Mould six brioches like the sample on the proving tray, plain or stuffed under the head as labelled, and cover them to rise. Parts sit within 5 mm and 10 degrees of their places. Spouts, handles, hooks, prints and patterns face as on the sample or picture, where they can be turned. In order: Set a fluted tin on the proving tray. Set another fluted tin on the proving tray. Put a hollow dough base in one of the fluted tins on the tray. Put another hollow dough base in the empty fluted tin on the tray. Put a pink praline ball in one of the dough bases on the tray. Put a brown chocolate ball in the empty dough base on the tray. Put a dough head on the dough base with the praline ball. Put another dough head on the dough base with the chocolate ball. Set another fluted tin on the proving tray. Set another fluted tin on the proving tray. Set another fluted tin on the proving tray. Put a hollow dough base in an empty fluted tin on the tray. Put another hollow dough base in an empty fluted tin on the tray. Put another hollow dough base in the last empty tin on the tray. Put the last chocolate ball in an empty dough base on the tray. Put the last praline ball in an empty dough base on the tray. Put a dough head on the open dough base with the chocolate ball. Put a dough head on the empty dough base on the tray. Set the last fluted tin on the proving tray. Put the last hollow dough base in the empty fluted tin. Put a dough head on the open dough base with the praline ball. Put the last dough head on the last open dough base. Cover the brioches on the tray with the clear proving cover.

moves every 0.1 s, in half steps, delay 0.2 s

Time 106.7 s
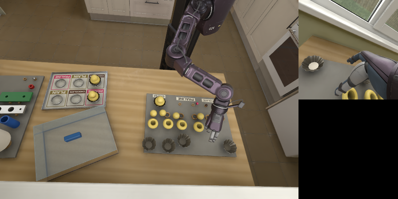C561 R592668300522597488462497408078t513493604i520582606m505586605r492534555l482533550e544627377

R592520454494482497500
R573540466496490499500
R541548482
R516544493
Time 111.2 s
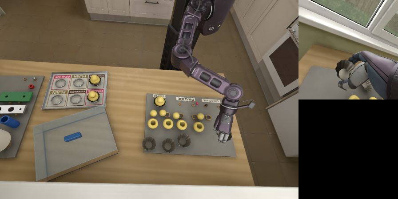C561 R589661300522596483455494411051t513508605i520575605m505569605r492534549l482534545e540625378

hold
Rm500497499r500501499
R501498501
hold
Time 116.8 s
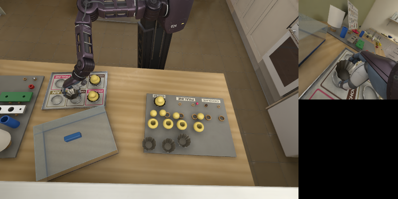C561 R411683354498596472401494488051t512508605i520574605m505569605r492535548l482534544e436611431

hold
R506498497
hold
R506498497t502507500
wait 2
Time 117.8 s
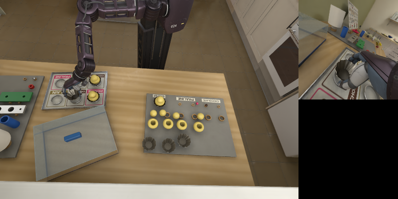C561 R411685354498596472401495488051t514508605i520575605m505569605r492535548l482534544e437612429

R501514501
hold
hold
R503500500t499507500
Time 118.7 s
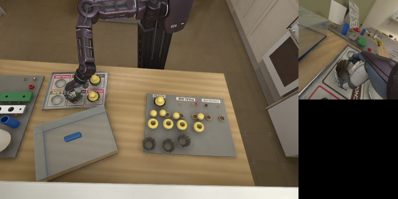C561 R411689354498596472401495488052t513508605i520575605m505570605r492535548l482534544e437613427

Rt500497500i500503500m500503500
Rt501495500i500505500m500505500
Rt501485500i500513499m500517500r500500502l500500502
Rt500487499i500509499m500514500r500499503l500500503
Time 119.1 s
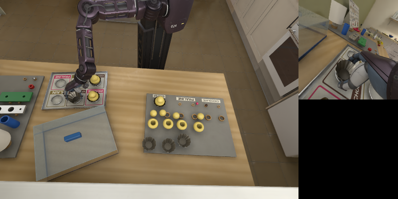C561 R411689354498596472401495488058t513505605i520579605m505573605r492535548l482534544e437613427

Rt500492499i500503500m500509500l500499502
R503494500r500498503l500500501
R503466500r500498503l500500501
R503434500500498500500e493490530
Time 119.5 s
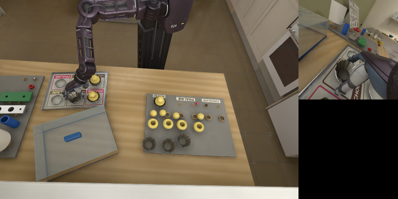C561 R411689354498596472401495488080t513493604i520585606m505586605r492534551l482533547e437613427

R511406497500494500500r500500502l500500501e491490537
R526396489501488501500r500501502l501499503
R554414472501480501500
R583446459503474503500
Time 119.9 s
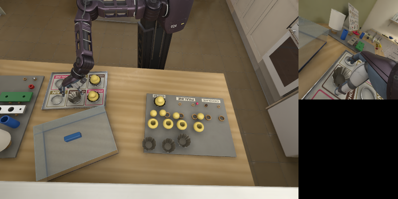C561 R413673353499596472401494484080t513493604i520585606m505586605r492533554l482533548e436610434

R604474446503472503500
R611490442503470503500
R612498441503470503500
R610500443503472503500
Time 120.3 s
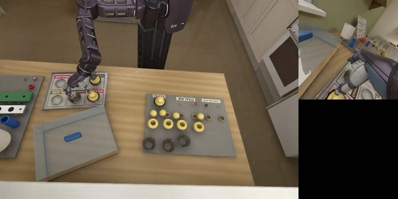C561 R428665345502596474405493469080t513493604i520585606m505586605r492533555l482533550e436610431

R611500445503472500500
R610500443503472500500
R611500442501472501500
R610500443503472503500
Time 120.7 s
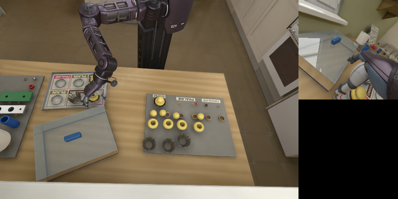C561 R452666333506597477415493448080t513493604i520585606m505586605r492533555l482533550e441614416

R611498445503472503500
R611498445501472501500
R610498446501472501500
R610498446501472501500e556514434
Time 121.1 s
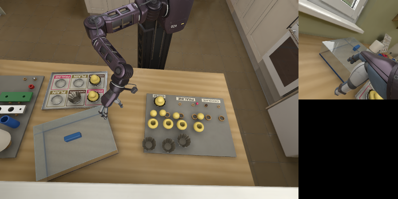C561 R474666322508598480426493433080t513493604i520585606m505586605r492533555l482533550e450619403

R611498445503470503500
R611498442503470503500
R611500445503472503500
R610498446501472501500
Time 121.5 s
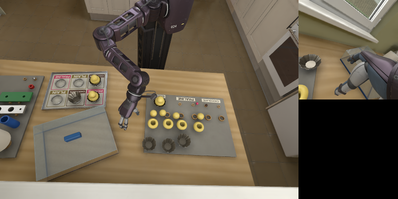C561 R496666310510598485441494420080t513493604i520585606m505586605r492533555l482533550e462622390

R610498446500472503500
R610498446501472501500
R610502446501472501500
R605508448501472501500
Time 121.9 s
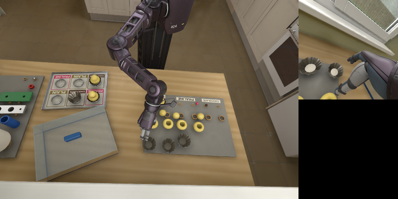C561 R517666300511599488457494410080t513493604i520585606m505586605r492533555l482533550e479624380

R587530457500478503500
R564552471499482501500
R533558485
R510548496
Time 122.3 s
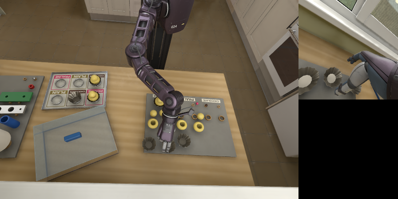C561 R535671291512599492472495404080t513493604i520585606m505586605r492533555l482533550e498626374

R501528501500500500500
R500510503
hold
hold
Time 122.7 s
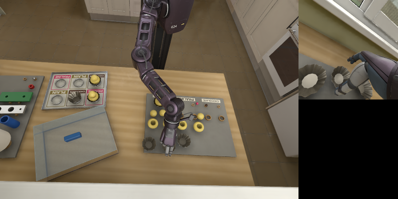C561 R536678290512599492474495404080t513493604i520585606m505586605r492533555l482533550e501629374

hold
hold
R499498504
R497498506
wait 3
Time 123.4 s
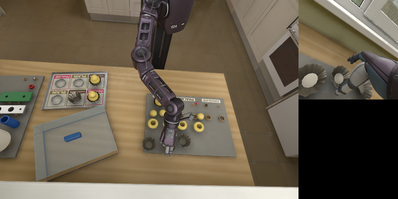C561 R536678290512599492474495404080t513493604i520585606m505586605r492533555l482533550e500629374

R500516503
R500536503
R500544503
R503538503
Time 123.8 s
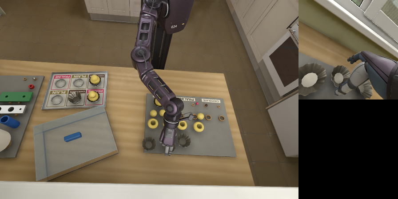C561 R536680290512599492474495404080t513493604i520585606m505586605r492533555l482533550e500631374

R501524504
hold
hold
hold
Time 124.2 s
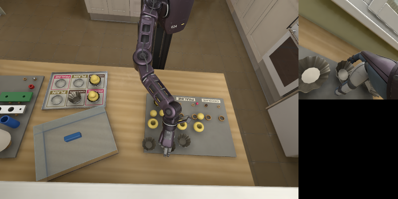C561 R536687290512599492474495404080t513493604i520585606m505586605r492533555l482533550e502633375

hold
Rt499514501i500491500m500488500
hold
Rt500512500i500491499m500488500
Rt500509499i500492499m500489500
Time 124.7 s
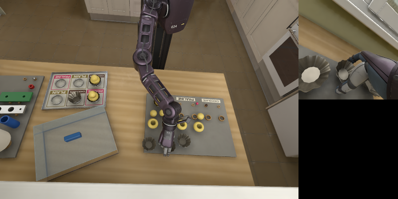C561 R536687290512599492474495404062t512503605i520577606m505577605r492533555l482533550e502633375

Rt500499500i500501500m500499500
Rt500503501i500500501m500500499r500501498l500500498
R501480501t500504501r500500497
R501448501t500508500i499495500m500496500
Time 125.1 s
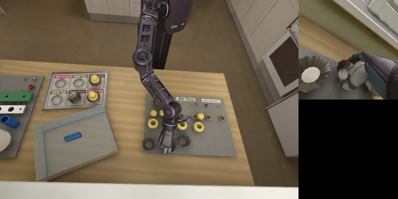C561 R536687290512599492474495404057t512505605i520576606m505572605r492534555l482533550e502633375

R494416506500502500500r500500498l500500498
R483394511500508500500r500500498
R457400522500514500500i500496500r500500498l501500498
R427426534500518500500r500500498l501501498
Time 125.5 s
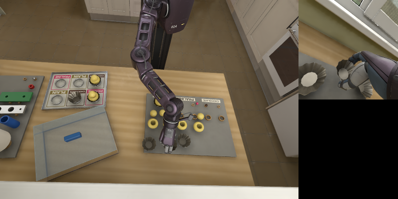C561 R534673291512599491472495404053t512507605i520575606m505572605r492534552l482533547e497627374

R400460544500520500500r500500498
R388484548500522500500
R386494549500522500500m500497499r500501499l500501499
R388498551500522500500
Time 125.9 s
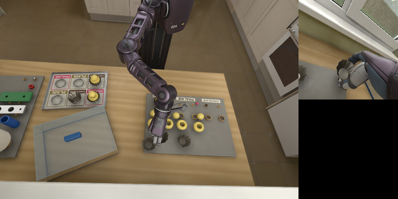C561 R517663298511599489459495409053t512508605i520575605m505571605r492534550l483534545e480623379

R386500552500522500500
R385500551500522500500r499501499l500500499
R386498549501522501500
R386498549503522500500
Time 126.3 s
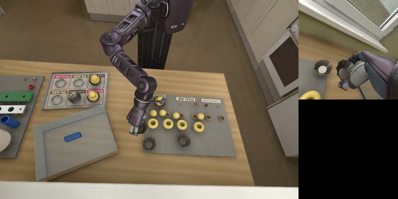C561 R494663307509599487446494416053t512508605i520575605m505571605r492535549l482535544e463621389

R388498551501522501500
R386498549500522500500
R386498549500522500500
R386498549500522500500
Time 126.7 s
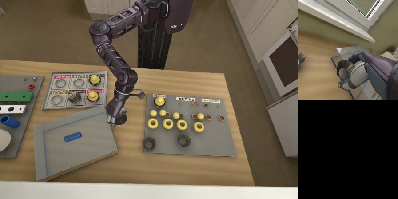C561 R471663317507599487434495425053t512508605i520575605m505571605r491535548l482534544e451619401

R388498551500522500500
R389500550501522501500
R388498548501522501500
R388500548501522501500
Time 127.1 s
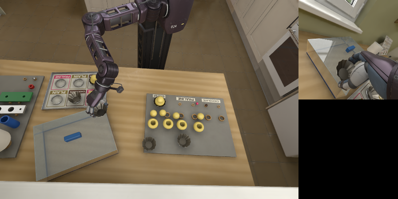C561 R449663326505599486424495436053t512508605i520575605m505571605r491535548l482534544e443616413

R388498548500522500500
R388498548500522500500
R386498549500522500500
R389500550500520500500
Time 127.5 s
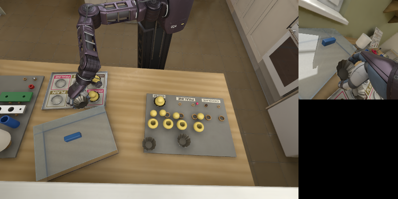C561 R426663335503599486415495448053t512508605i520575605m505571605r491535548l482534544e439613422

R389500550499522501500e491498525
R389500547500522503500e496502516
R391508545501522501500e500506506
R398526544501522501500
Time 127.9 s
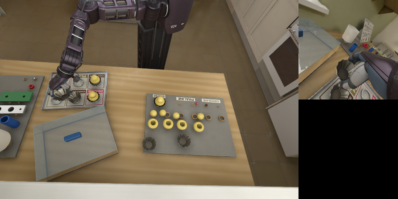C561 R403663345501599485408495461053t512508605i520575605m505571605r491535548l482534544e437612428

R418550536500520500500
R452574522499514501500
R481580510500508503500
R497566503
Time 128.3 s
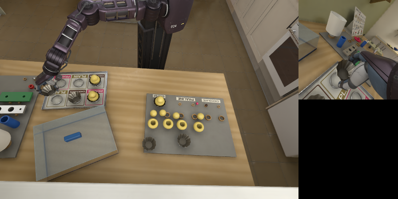C561 R386673352499599485404495473053t512508605i520575605m505571605r491535548l482534544e438614425

R503540500
hold
hold
R504498501
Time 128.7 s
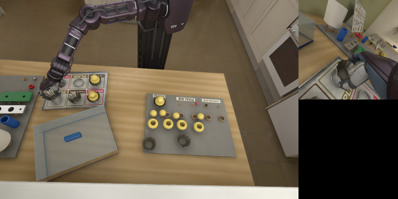C561 R385682352498599485404495474053t512508605i520575605m505571605r491535548l482534544e439616421

hold
R504502501
R503514500
R504528499
R504530499
